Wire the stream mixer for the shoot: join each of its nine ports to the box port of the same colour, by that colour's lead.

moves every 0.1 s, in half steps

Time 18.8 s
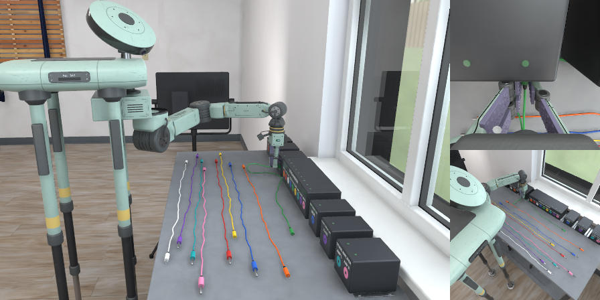C516 R558632657498600500507500400011e473578685

R499500501
R496498501
hold
hold
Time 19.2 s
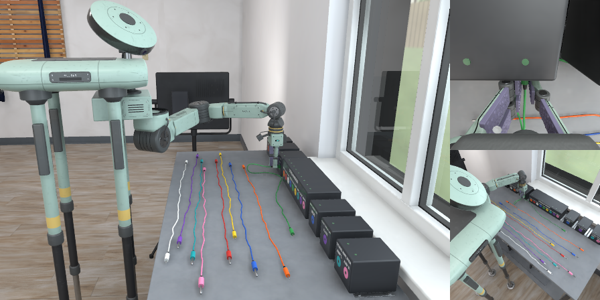C516 R557632657500600500507500400011e472578686

R497498500500500500512
hold
hold
R500500500
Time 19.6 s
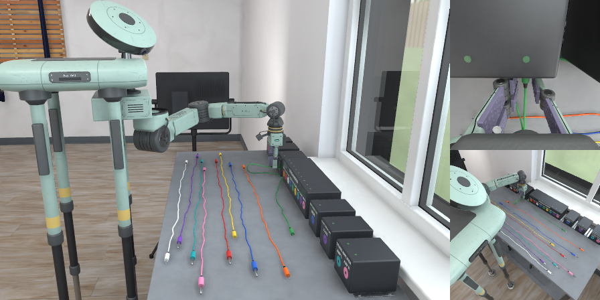C516 R557632657500600500507500400023e471578686

R500496500
R494478500e494482500
R482458498500502500500e486472503
R456448490500512500500e465474512
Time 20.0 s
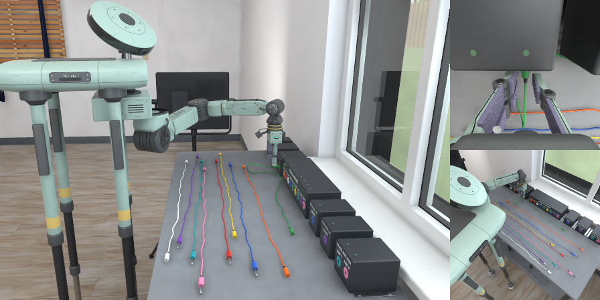C516 R555628657500600500506500400023e470575686

R438454477500524500500e459478515
R452468446500532500500e484484504
R484482412499534501500e524492488
R504492390500536503500e551494475
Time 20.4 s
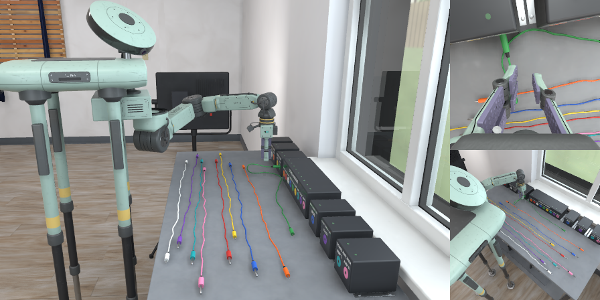C516 R547621647501600500486500401023e467572687

R510492390500534503500e561494468
R510490390500534500500e561494465
R511490388499534499500e564494460
R511492388500534500500e561490457
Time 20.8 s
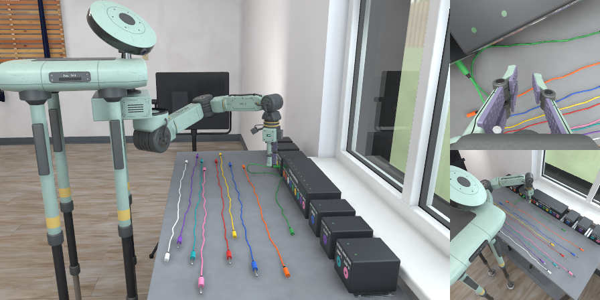C516 R549619624500600500463501407023e479570680

R511492388499536501500e566494450
R511490388499536501500e564494445
R511490388499534499500e564494440
R511490388499534499500e561496437
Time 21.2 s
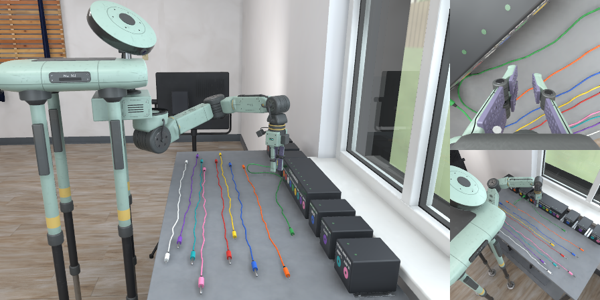C516 R551617601500600500441500419023e493569669

R511490388500534500500e560496430
R511492388500534500500e559494423
R510492390499534499500e553496423
R510490390499534499500e549496418
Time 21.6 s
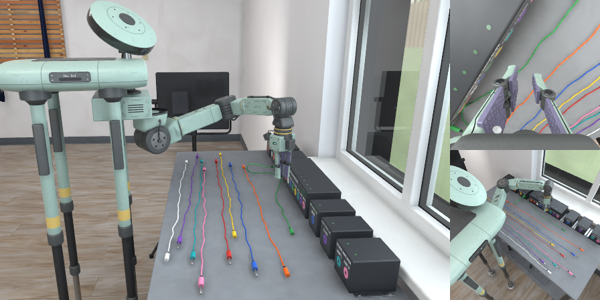C516 R553615578500600500423500437023e505567653

R510490390500534500500e546498413
R511490388500536500500e542500408
R511492391499534499500e536498406
R511494391499534499500e529496404
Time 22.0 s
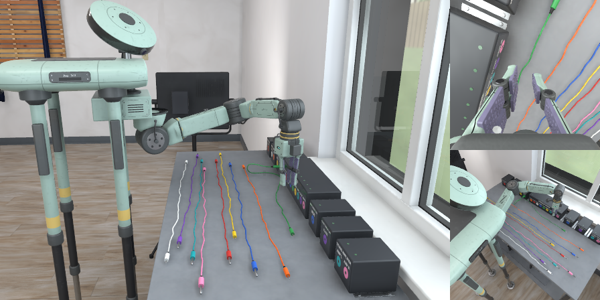C516 R555613558500600501411500455023e514567634

R511494391499534499500e525498400
R510502390499536499500e521504398
R511512397499532499500e515510401
R509516415499526499500e508512422
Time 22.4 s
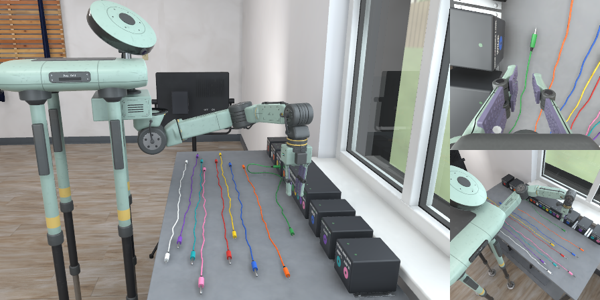C516 R557613535500600500402500478023e519567613

R506518438499520499500e505512442
R505510470499512499500
R502504490
hold
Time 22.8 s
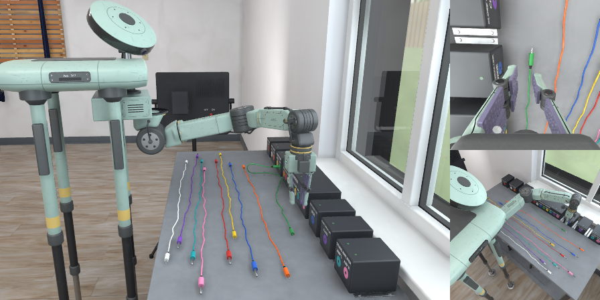C516 R559616524500600500400500491023e519569604

hold
R496522501500502500500
R489548503500504500500
R484574504500506500500
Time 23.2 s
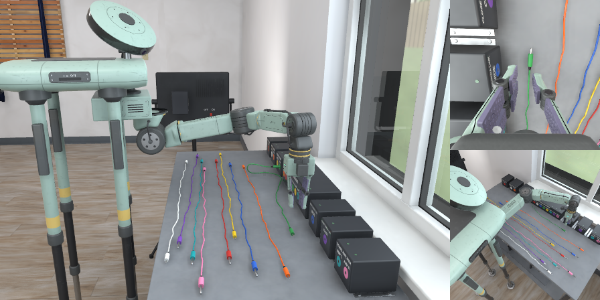C516 R557620525500600500400500492023e520572606

R484582504500508500500e505536520
R487576504e504532516
R493560501e503526509
R496550501e503526506
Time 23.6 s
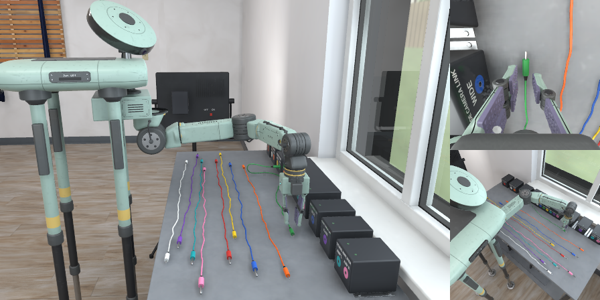C516 R555635525500600500400500496023e521578609

R500542500e501522504
R500526500e501514501
R500510500e500504500
hold
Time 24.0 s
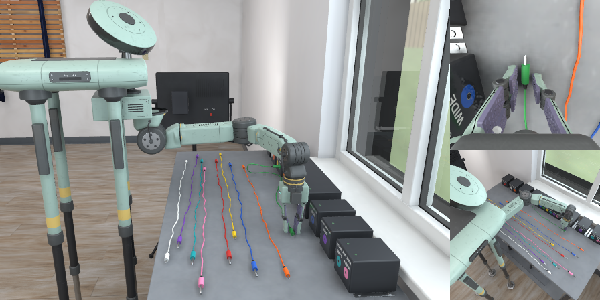C516 R555641525500600500400500496023e521581609

hold
R500498500500500500477
hold
hold
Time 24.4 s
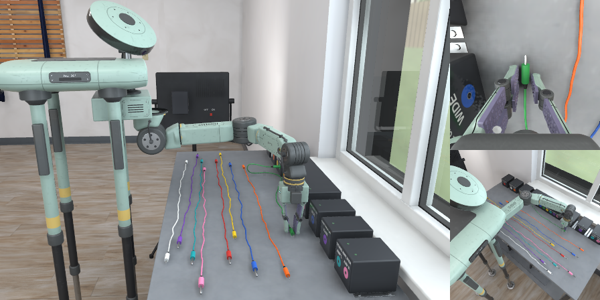C516 R555641525500600500400500496016e521581609

hold
hold
hold
hold
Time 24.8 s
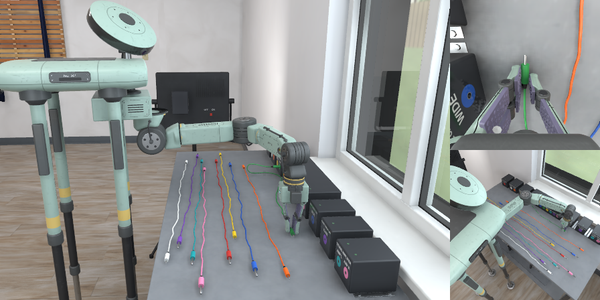C516 R555641525500600500400500496011e521581609

hold
R500496500
R500476500
R499454504
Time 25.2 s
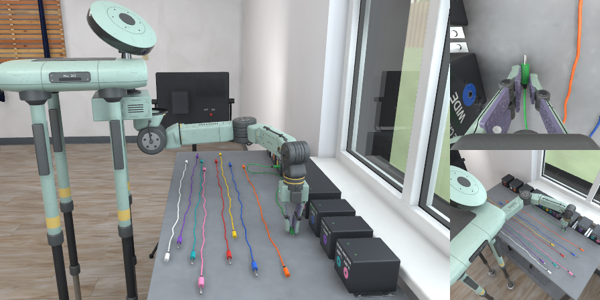C516 R555639525500600500400500496011e521581609

R497442517500494500500
R494444531500484500500e495470527
R493458541500472500500e493470541
R491476545500466500500
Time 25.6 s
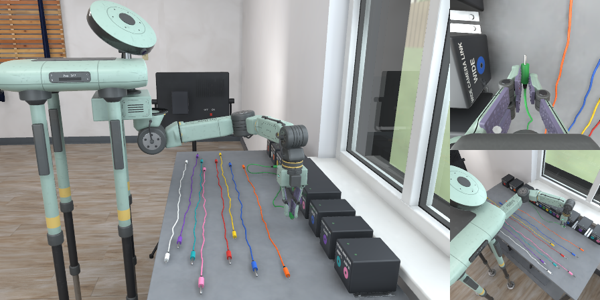C516 R554628531501600500401501485011e520575615

R492490549501462501500
R491496554500462503500
R491498556499462501500
R490498558500462500500e487494555
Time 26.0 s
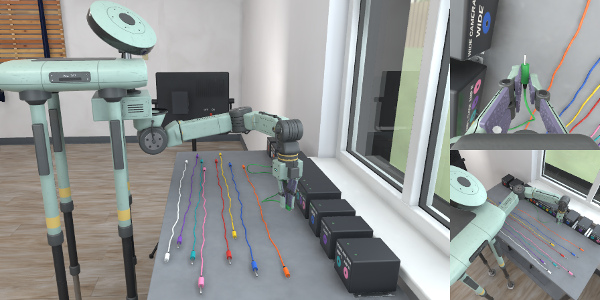C516 R552627540500600500407500462011e518574626

R491498556501462501500e484488552
R491498556501460501500
R491498556500460500500
R490498558500462500500
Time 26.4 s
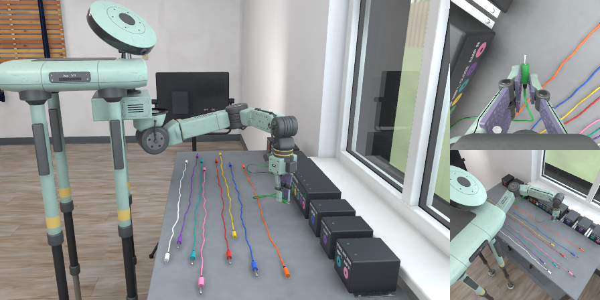C516 R550626552500600500422500438011e514572636

R490498558501462501500
R491498556500462503500e477492548
R491498556500462500500e474488548
R491496556500462500500e473488546
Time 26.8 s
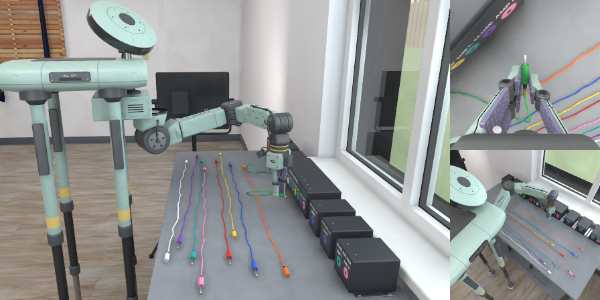C516 R548626565500600500445500417011e509571647

R491496556500462500500e473490544
R490498558501460501500
R490498558500462500500
R491498556500462500500
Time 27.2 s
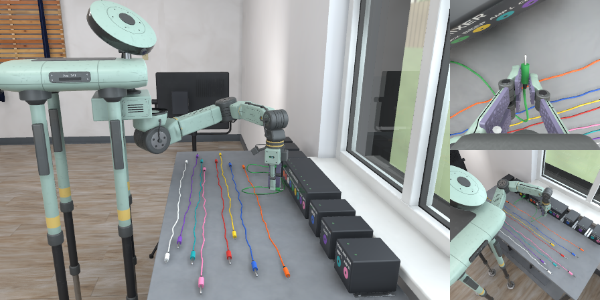C516 R546625577501600500469500405011e503569657

R491498556500462500500
R490498555501462501500e467492538
R494502551501462501500e469490534
R502508545500464500500e474492525
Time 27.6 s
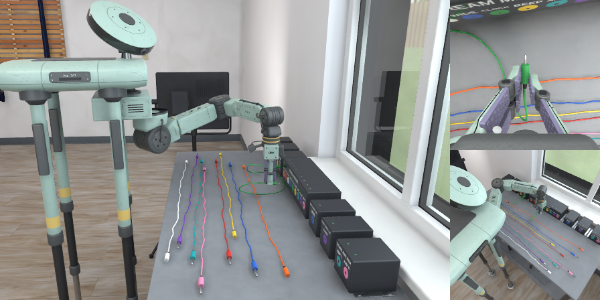C516 R544625587501600500493500400011e496568665

R521526533500478500500
R538542522
R544538510
R538522505500500500500
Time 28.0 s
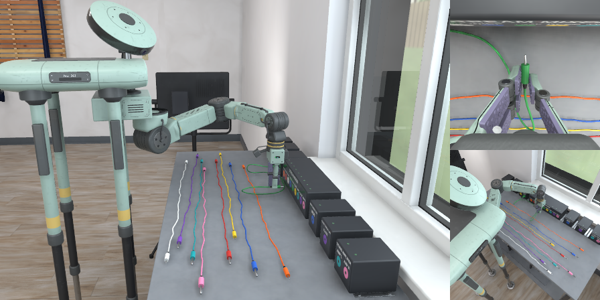C516 R549631593500600500507500400011e496572666

R523506503
R508502500
hold
hold
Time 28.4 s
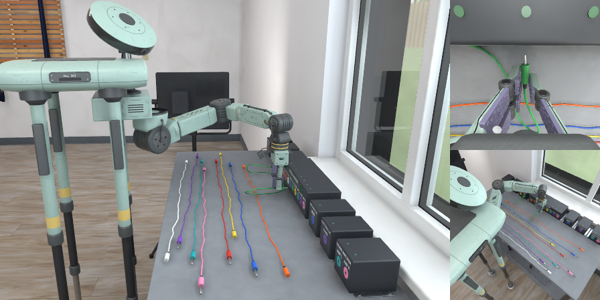C516 R553632594500600500507500400011e497573665

R511500500
R524500502
R527500502
R524500502
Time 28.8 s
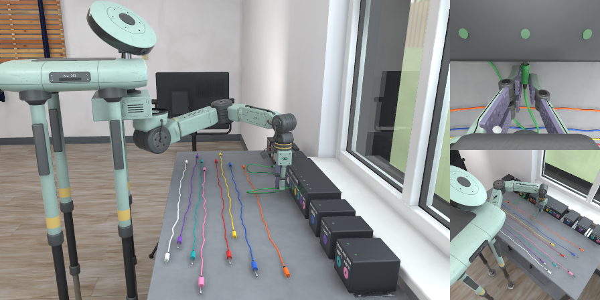C516 R557632594500600500507500400011e499573663

R521498502
R524500502e507496490
R527500502e509498489
R528500500e509498489
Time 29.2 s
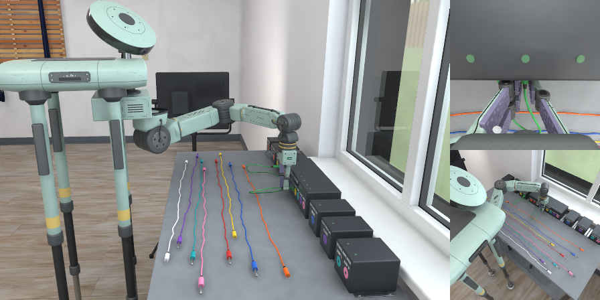C516 R560632594499600500507500400011e501573661

R524502502
R517502500
hold
hold
R506500500
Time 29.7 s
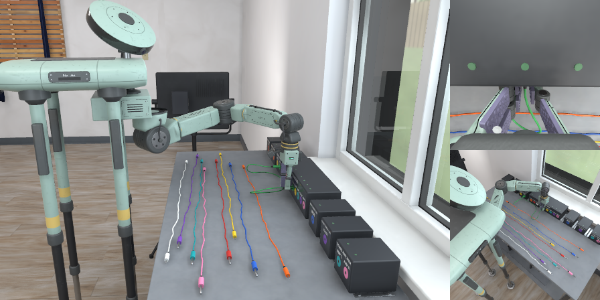C516 R561632594498600500507501400011e502573660

R497500500
hold
R497500500
hold
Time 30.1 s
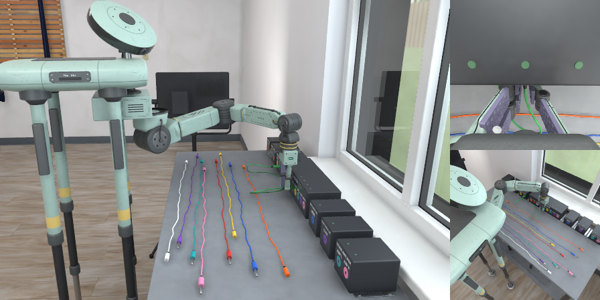C516 R561632594500600500507500400011e501573661

hold
R497498500500500500512
hold
hold
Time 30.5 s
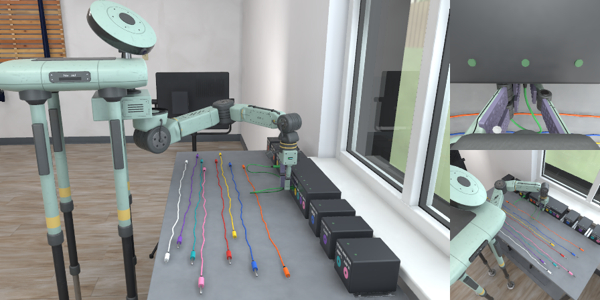C516 R561632594500600500507500400018e501573661

hold
hold
hold
R496488499
R490466498
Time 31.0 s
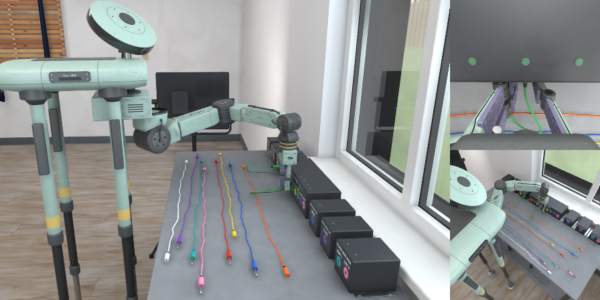C516 R561631594500600500507500400023e500573662

R469452494500506500500
R442452487500520500500e479470515
R437466461500530500500
R458484426500536500500
